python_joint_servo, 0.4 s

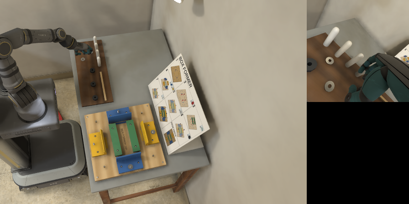R joints 57 -18 103 123 -23 31 71, 368 259 78, 1 -1 -100, 100 -5 1, 20, tips 14 17 91, 14 62 92, 6 37 62. Torso joints 432. Base. Camera 381 -762 1375, 20 44 -88, 96 -25 9
arm.servo_j([1.003, -0.317, 1.801, 2.150, -0.402, 0.539, 1.233])
arm.gripper.move(0.020)
arm.move_thumb(0.014, 0.017, 0.091)
arm.move_index(0.014, 0.062, 0.092)
arm.move_middle(0.006, 0.037, 0.062)
torso.move(0.432)
base.move(0.000, 0.000, 0.000)

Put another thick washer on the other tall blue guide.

arm.servo_j([1.166, -0.494, 2.023, 2.152, -0.265, 0.415, 1.262])
arm.move_index(0.014, 0.061, 0.092)
